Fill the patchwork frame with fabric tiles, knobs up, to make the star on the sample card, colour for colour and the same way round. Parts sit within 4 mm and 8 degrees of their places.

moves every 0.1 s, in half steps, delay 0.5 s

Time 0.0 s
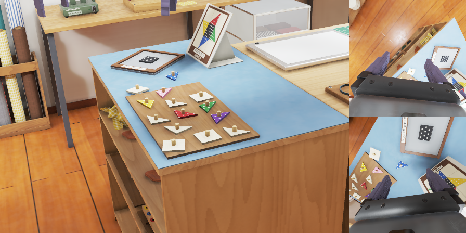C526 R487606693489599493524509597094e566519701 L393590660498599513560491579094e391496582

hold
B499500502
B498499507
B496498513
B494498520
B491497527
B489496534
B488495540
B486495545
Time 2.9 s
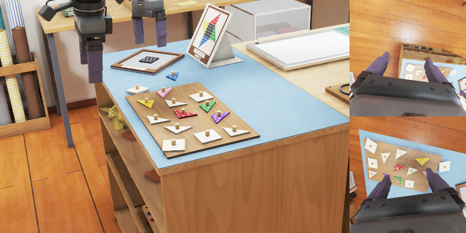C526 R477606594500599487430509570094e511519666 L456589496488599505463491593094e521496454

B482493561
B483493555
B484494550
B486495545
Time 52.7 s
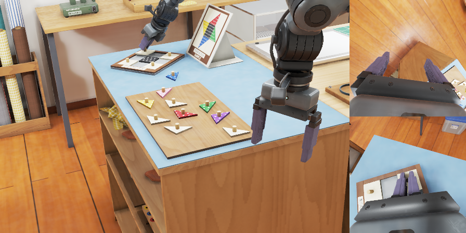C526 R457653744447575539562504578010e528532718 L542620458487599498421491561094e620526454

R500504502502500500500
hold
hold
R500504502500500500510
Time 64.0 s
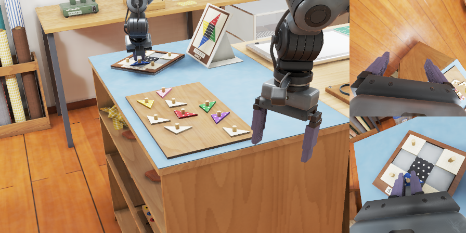C526 R454651714491575565599500514018e518550695 L542619458487599498421491561094e620526455

R534498403500472498500
R534500403500474498500
R536502402500474498500
R534502403498472500500
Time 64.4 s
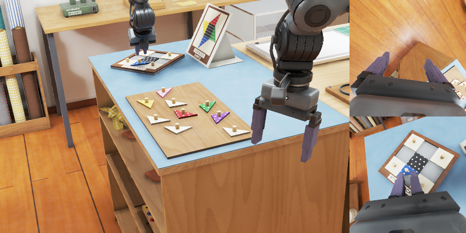C526 R459644700481576562596501529021e522549701 L542620458487599498421491561094e620526455

R534502403498472500500
R535502405500472498500
R536502400500472498500
R534502403498472498500
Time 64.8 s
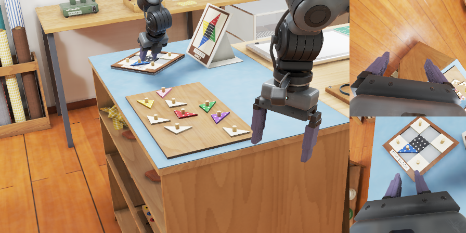C526 R467643678469577556588500548036e524553698 L542620458487599498421491561094e620526455

R535500405498472498500
R535500405500474498500
R536502400500474498500
R536502400498472500500
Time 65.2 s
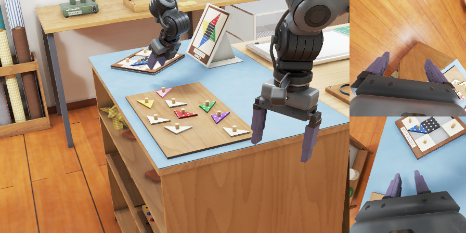C526 R475643656458577548575500566036e524559692 L542619457487599498421491561094e620526455

R533500403498472500500
R534500403500472498500
R536500400500472498500
R536500400500472498500
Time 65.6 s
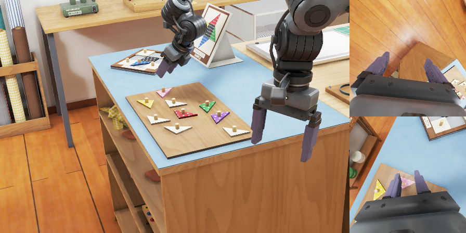C526 R483644634450578537560500580036e524564683 L542620457487599498421491561094e620526455

R535500405500472498500
R534500411500474498500
R530500422500478498500
R522500440498484498500
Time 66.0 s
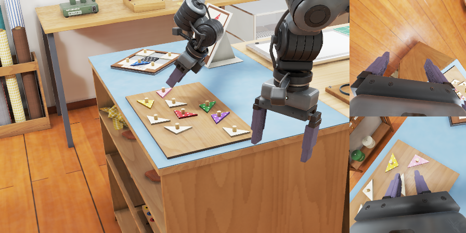C526 R490644612444579525541500591036e521566671 L542620457487599498421491561094e620526455

R514500458498488498500
R508500478
R503500493500498500500
hold
